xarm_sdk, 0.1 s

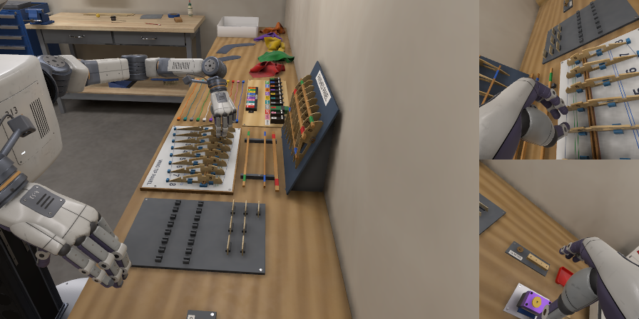R 450 -396 263, 0 -1 -100, 100 0 0, 96, tips 15 -12 123, 21 106 124, 4 106 125, -13 107 122, -28 104 102. L 549 342 85, 1 -4 -100, -38 92 -4, 11, tips 15 -34 124, 24 -60 125, 6 -60 125, -10 -40 66, -22 -39 60. Base. Camera 691 -707 646, -6 84 -54, 100 7 1
right.set_servo_cartesian([450.2, -396.4, 262.7, 179.8, 0.4, 90.0])
right.set_gripper_position(850)
right.move_thumb(14.9, -12.0, 123.1)
right.move_index(21.1, 105.6, 124.2)
right.move_middle(3.9, 106.3, 125.3)
right.move_ring(-12.5, 106.7, 121.6)
right.move_little(-28.1, 104.4, 102.2)
left.set_servo_cartesian([549.4, 341.6, 85.2, -177.5, -0.7, -157.5])
left.set_gripper_position(98)
left.move_thumb(14.9, -33.9, 124.0)
left.move_index(23.6, -59.7, 125.2)
left.move_middle(5.9, -60.3, 125.2)
left.move_ring(-9.8, -40.4, 66.0)
left.move_little(-21.6, -38.9, 59.6)
base.move(0.0, 0.0, 0.0)

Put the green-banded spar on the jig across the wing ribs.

right.set_servo_cartesian([449.9, -396.6, 262.8, 179.8, 0.4, 90.0])
left.set_servo_cartesian([563.6, 338.4, 85.2, -178.0, -0.7, -148.1])
left.set_gripper_position(96)
left.move_thumb(14.9, -34.3, 124.0)
left.move_index(23.7, -59.4, 125.3)
left.move_middle(6.4, -60.0, 125.2)
left.move_ring(-9.8, -40.5, 66.1)
left.move_little(-21.3, -38.9, 59.3)
base.move(0.0, 0.2, 0.0)
